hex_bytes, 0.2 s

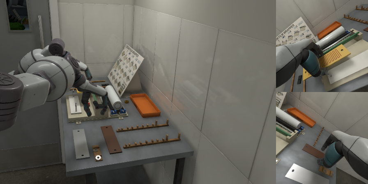R -165 535 1007, 1 100 0, 95 -1 30, 23, tips 21 28 153, 22 88 155, 9 54 93. L -320 553 1390, 1 100 0, -96 1 -29, 50, tips 22 -22 153, 34 -92 155, 10 -92 154. Base. Camera 1476, 2 39 92, 100 -5 0

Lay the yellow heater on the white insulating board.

800800800800800800CE0800800800800800800800800800A008F3810800800800B39800800800800800800800800800800800800
